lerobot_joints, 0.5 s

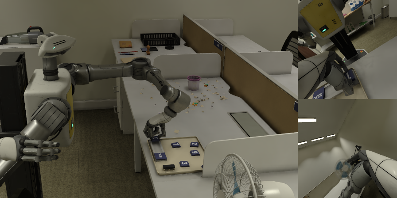R joints -43 29 107 118 -67 64 -137, 110 -596 355, 95 26 -18, 31 -90 31, 104, tips 9 -10 133, 25 112 135, 7 113 135, -11 113 131. L joints 88 29 -76 91 128 -96 -96, 511 3 34, 0 8 -100, 100 5 0, 14, tips 16 -30 123, 18 -71 124, 7 -48 70, -11 -46 62. Torso joints 527. Base. Camera 266 -1634 920, 12 92 -38, 99 -13 1
{"right_j1.pos": -42.8, "right_j2.pos": 29.4, "right_j3.pos": 106.5, "right_j4.pos": 118.1, "right_j5.pos": -67.1, "right_j6.pos": 63.8, "right_j7.pos": -137.2, "right_grip.pos": 100, "right_thumb_x.pos": 8.8, "right_thumb_y.pos": -10.0, "right_thumb_z.pos": 133.1, "right_index_x.pos": 24.9, "right_index_y.pos": 112.3, "right_index_z.pos": 134.9, "right_middle_x.pos": 6.5, "right_middle_y.pos": 112.7, "right_middle_z.pos": 135.3, "right_ring_x.pos": -11.4, "right_ring_y.pos": 113.1, "right_ring_z.pos": 131.3, "left_j1.pos": 88.0, "left_j2.pos": 29.3, "left_j3.pos": -76.1, "left_j4.pos": 91.0, "left_j5.pos": 127.6, "left_j6.pos": -95.9, "left_j7.pos": -96.2, "left_grip.pos": 14, "left_thumb_x.pos": 16.2, "left_thumb_y.pos": -29.6, "left_thumb_z.pos": 122.6, "left_index_x.pos": 17.7, "left_index_y.pos": -71.4, "left_index_z.pos": 123.9, "left_middle_x.pos": 7.1, "left_middle_y.pos": -48.1, "left_middle_z.pos": 69.6, "left_ring_x.pos": -11.5, "left_ring_y.pos": -46.2, "left_ring_z.pos": 61.6, "t1.pos": 526.6, "forward.pos": 0.0, "left.pos": 0.0, "turn_left.pos": 0.0}

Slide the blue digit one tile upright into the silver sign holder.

{"right_j1.pos": -42.7, "right_j2.pos": 29.5, "right_j3.pos": 106.5, "right_j4.pos": 118.0, "right_j5.pos": -67.1, "right_j6.pos": 63.8, "right_j7.pos": -137.3, "right_grip.pos": 100, "right_thumb_x.pos": 8.8, "right_thumb_y.pos": -9.9, "right_thumb_z.pos": 133.1, "right_index_x.pos": 24.9, "right_index_y.pos": 112.2, "right_index_z.pos": 134.9, "right_middle_x.pos": 6.5, "right_middle_y.pos": 112.7, "right_middle_z.pos": 135.4, "right_ring_x.pos": -11.4, "right_ring_y.pos": 113.0, "right_ring_z.pos": 131.4, "left_j1.pos": 87.8, "left_j2.pos": 29.5, "left_j3.pos": -77.9, "left_j4.pos": 90.9, "left_j5.pos": 127.4, "left_j6.pos": -98.8, "left_j7.pos": -94.6, "left_grip.pos": 0, "left_thumb_x.pos": 17.2, "left_thumb_y.pos": -35.4, "left_thumb_z.pos": 121.3, "left_index_x.pos": 18.6, "left_index_y.pos": -65.5, "left_index_z.pos": 121.9, "left_middle_x.pos": 7.0, "left_middle_y.pos": -48.1, "left_middle_z.pos": 69.5, "left_ring_x.pos": -11.5, "left_ring_y.pos": -46.3, "left_ring_z.pos": 61.7, "t1.pos": 526.6, "forward.pos": -0.1, "left.pos": -0.1, "turn_left.pos": 0.0}
